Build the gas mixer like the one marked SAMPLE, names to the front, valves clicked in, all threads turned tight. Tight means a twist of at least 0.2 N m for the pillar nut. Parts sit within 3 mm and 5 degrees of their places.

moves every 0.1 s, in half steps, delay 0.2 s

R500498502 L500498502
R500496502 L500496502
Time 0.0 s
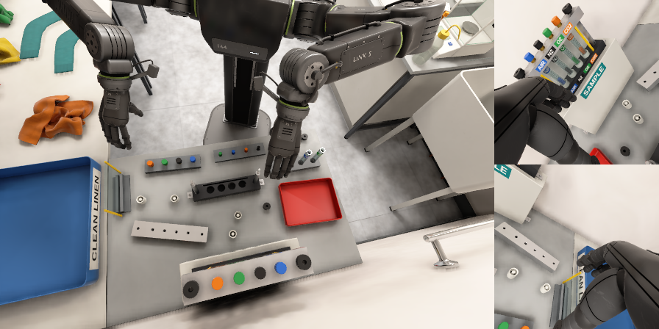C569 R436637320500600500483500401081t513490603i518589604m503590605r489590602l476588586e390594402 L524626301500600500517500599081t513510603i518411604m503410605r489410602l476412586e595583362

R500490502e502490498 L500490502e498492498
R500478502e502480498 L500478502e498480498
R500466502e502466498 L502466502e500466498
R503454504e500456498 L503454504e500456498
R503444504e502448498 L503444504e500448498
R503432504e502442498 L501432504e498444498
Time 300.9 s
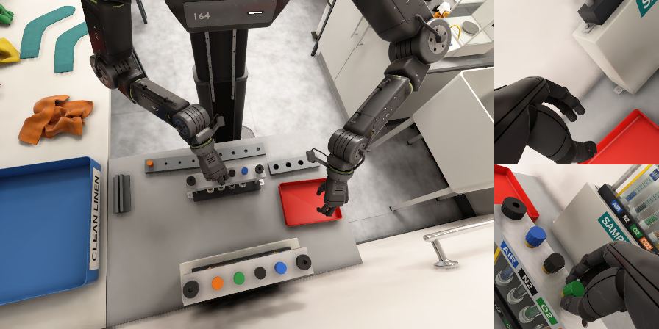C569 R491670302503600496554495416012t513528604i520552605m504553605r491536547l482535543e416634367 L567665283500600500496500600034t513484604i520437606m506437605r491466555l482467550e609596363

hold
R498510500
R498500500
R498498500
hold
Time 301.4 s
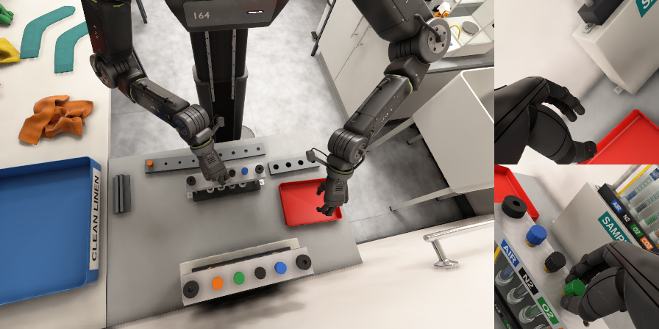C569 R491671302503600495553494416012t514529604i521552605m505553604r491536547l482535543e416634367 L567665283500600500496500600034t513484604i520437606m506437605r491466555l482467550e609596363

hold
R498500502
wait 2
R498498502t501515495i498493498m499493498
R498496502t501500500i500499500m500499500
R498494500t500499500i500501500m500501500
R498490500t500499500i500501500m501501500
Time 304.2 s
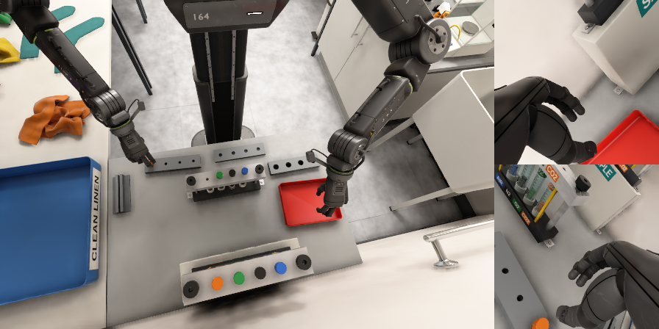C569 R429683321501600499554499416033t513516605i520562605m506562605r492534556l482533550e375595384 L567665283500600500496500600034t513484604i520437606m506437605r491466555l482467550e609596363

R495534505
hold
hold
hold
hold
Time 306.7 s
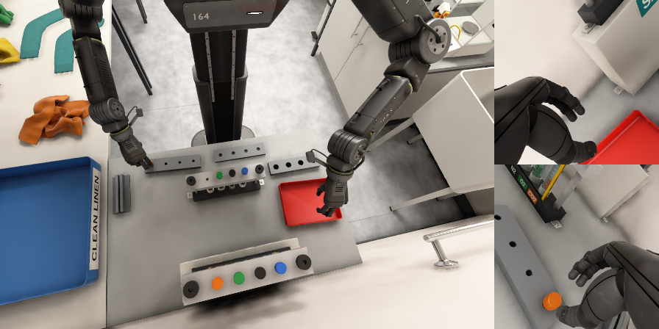C569 R424693322500600500553500415033t513516605i520562605m506562605r492534556l482533550e395612402 L567665283500600500496500600034t513484604i520437606m506437605r491466555l482467550e609596363

hold
hold
hold
hold
hold
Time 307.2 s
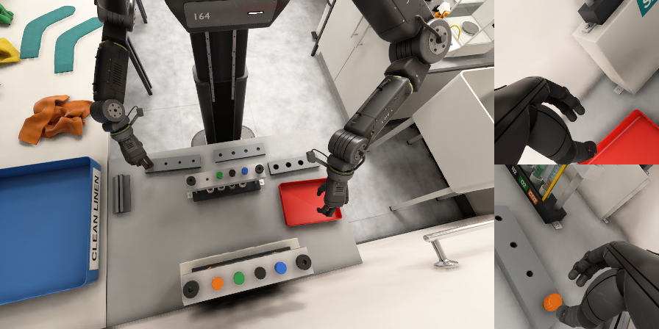C569 R425693322500600500554500416033t513516605i520562605m506562605r492534556l482533550e414621408 L567665283500600500496500600034t513484604i520437606m506437605r491466555l482467550e609596363

R499514504t500503500i500497500m500498500
R499530504i500499500m500499500
R499546504502500500500t500509498i499496499m500497499r500500499l500500499
R498550502t500501500i499500500m500500501r500501500l501500500
R498544502t500506499i500496500m500497500r500500499l500500499
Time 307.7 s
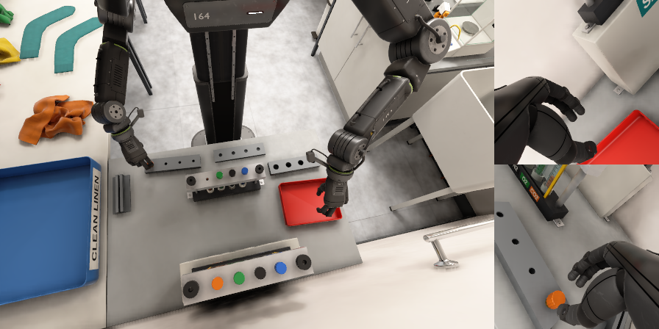C569 R425696322500600500554500416029t513519604i520560605m506560605r492534556l482533550e414621408 L567665283500600500496500600034t513484604i520437606m506437605r491466555l482467550e609596363

R498534502t500498501i500500501m500499501r500500501l500500501
R500520502t500503500i500499500m500498500r500499500l500501500
Rt500497500r500500501l500500501
Rt500498500
hold
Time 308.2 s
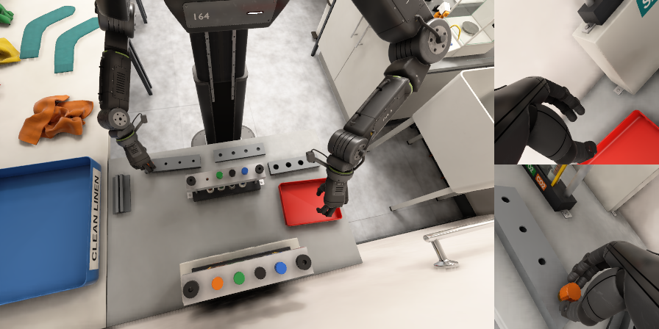C569 R424704322500600500554500416022t513523604i519558605m506558605r492533556l482533550e414623404 L567665283500600500496500600034t513484604i520437606m506437605r491466555l482467550e609596363

R498500502
Rm500501500
Rt500504500i500496500m500495500
hold
Rt500504500i500496500m500495500
Rt500503500i500496500m500495500
Rt500499500i500496500m499500500
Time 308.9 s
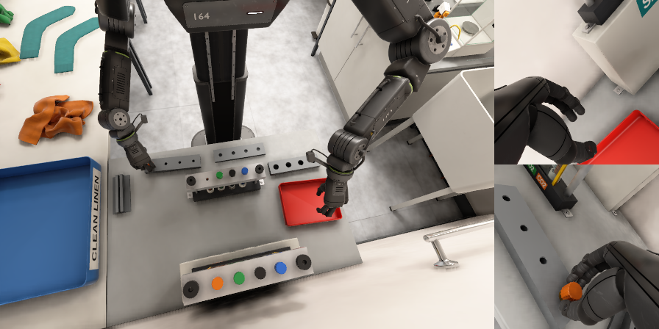C569 R424704322500600500554500416018t513524604i519555605m506554605r492534556l482533550e414623404 L567665283500600500496500600034t513484604i520437606m506437605r491466555l482467550e609596363

hold
Rt500507498i500498499m500496498r500500499l501500499
Rt501515496i499496498m500493497r500500497l501500498
R498488502t501509498m500495499
R500468502t501509498i499495498m500495498l501500498e504494514
R506438499t501511497i499494498m500493497r500500498l501500498e505490523
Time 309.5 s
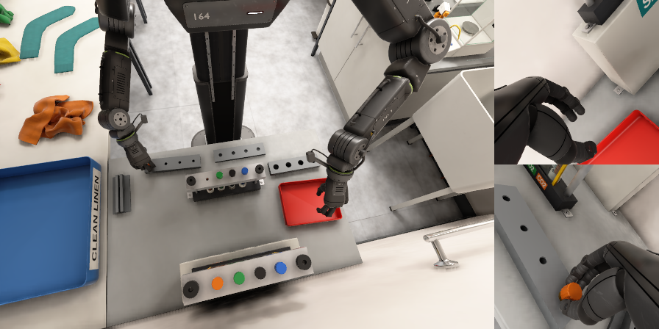C569 R424704322500600500554500416015t513525604i520553605m505552605r492534555l482533550e414623404 L567665283500600500496500600034t513484604i520437606m506437605r491466555l482467550e609596363

R515410494t501512496i499494498r500500498e508486529
R536392487r500500498l500500498e499484524
R561386477t501514496i499493498m499493497r500500498l500500498e500490512
R584390468t501516495i499492498m499492497r500500498e499502496
R600396462t502518494i499491497m499491496r500500498l500500498e507516481
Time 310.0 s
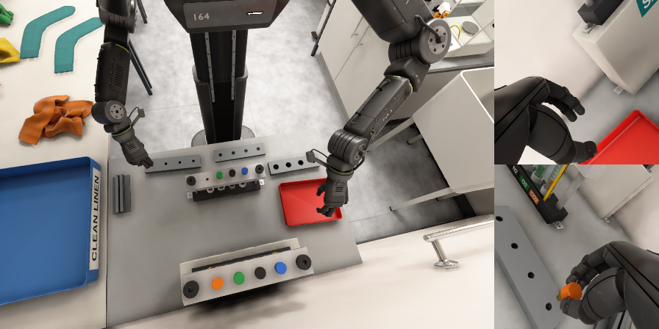C569 R426692321500600500554501416014t513525604i519552605m506551605r492533552l483533547e415621408 L567665283500600500496500600034t513484604i520437606m506437605r491466555l482467550e609596363

R607404458m500491496r500500498e507526465
R613410458r500501498l500501499e515538449
R619420455l500501499e519544433
R623430452e525550418
R626442452e526550401
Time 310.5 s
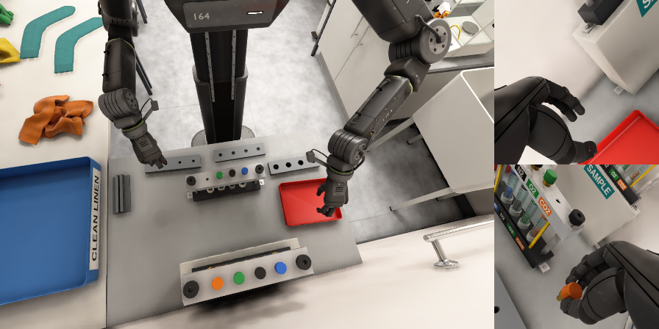C569 R446671314499600501554501416013t513526604i520552605m505551605r492533549l482533544e416624404 L567665283500600500496500600034t513484604i520437606m506437605r491466555l482467550e609596363

R628454451e529546393
R621472455r499501499l500501499e534538396
R605492459e527528405
R579514471e516518429
R546530483e505508461
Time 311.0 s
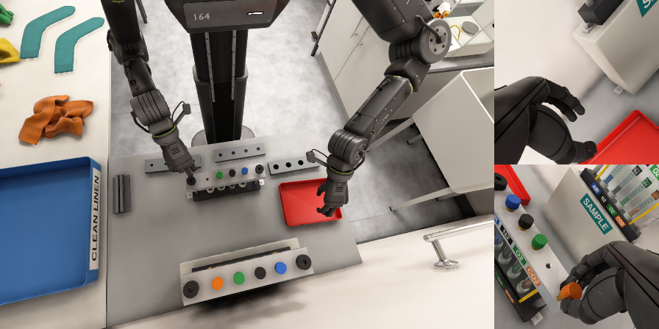C569 R471660304499600501553501416013t513526604i520552605m505551605r492534548l482534543e422634385 L567665283500600500496500600034t513484604i520437606m506437605r491466555l482467550e609596363

R521534493r500501500
R506524499
R500512502t501515495i499494498m500493497
Rt501512497i499495499m500494498
hold
